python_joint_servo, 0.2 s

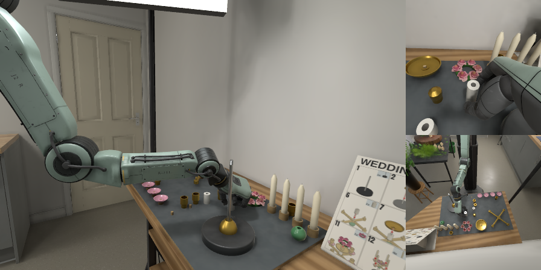R joints 18 17 75 22 -51 9, 714 -95 896, 20 43 -88, 90 -43 0, 13, tips 20 33 148, 21 79 150, 8 52 90, -13 48 79. Torso joints 783. Base. Camera 211 -643 1277, 55 82 -18, 83 -55 3
arm.servo_j([0.319, 0.290, 1.304, 0.392, -0.892, 0.160])
arm.gripper.move(0.013)
arm.move_thumb(0.020, 0.033, 0.148)
arm.move_index(0.021, 0.079, 0.150)
arm.move_middle(0.008, 0.052, 0.090)
arm.move_ring(-0.013, 0.048, 0.079)
torso.move(0.783)
base.move(0.000, 0.000, 0.000)

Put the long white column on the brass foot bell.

arm.gripper.move(0.009)
arm.move_thumb(0.020, 0.035, 0.148)
arm.move_index(0.021, 0.076, 0.150)
arm.move_middle(0.008, 0.053, 0.090)
